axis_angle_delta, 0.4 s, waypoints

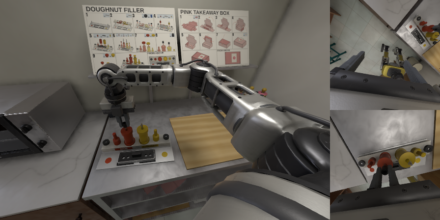R 488 -127 165, 0 0 -100, -51 -86 0, 18. L 330 200 468, 0 0 -100, 0 -100 0, 110. Base. Head -38 36. Camera 110 -53 488, 64 -49 -59, -61 -79 0

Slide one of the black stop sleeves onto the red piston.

right position: 0.0 0.0 -0.5; rotation: 0.21 -0.01 -0.98 0.1; gripper: 0.0
left position: -0.1 -0.1 0.0
base: 0.0 0.0 0.0
head: 0.1 -0.1
